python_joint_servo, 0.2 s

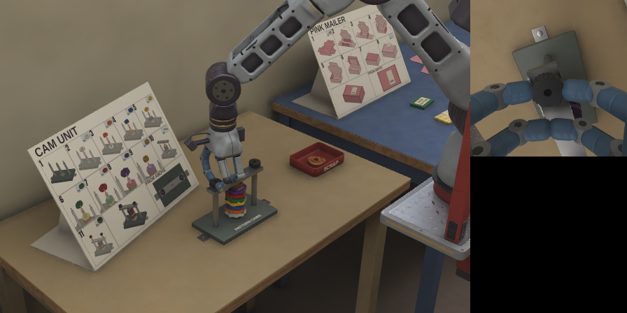R joints -47 36 99 0 45 64, 682 425 907, 1 0 -100, 96 -29 0, 21, tips 18 -19 130, 18 18 131, -18 7 127, -18 -5 126. Torso joints 394. Base. Camera -291 1374 1746, 61 -62 -49, -71 -70 1
arm.servo_j([-0.824, 0.628, 1.720, -0.002, 0.787, 1.121])
arm.gripper.move(0.021)
arm.move_thumb(0.018, -0.019, 0.130)
arm.move_index(0.018, 0.018, 0.131)
arm.move_middle(-0.018, 0.007, 0.127)
arm.move_ring(-0.018, -0.005, 0.126)
torso.move(0.394)
base.move(0.000, 0.000, 0.000)

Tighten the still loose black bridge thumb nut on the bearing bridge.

arm.servo_j([-0.842, 0.627, 1.722, -0.004, 0.788, 1.690])
arm.gripper.move(0.007)
arm.move_thumb(0.018, -0.009, 0.125)
arm.move_index(0.018, 0.001, 0.121)
arm.move_middle(-0.018, 0.000, 0.122)
arm.move_ring(-0.018, 0.002, 0.123)
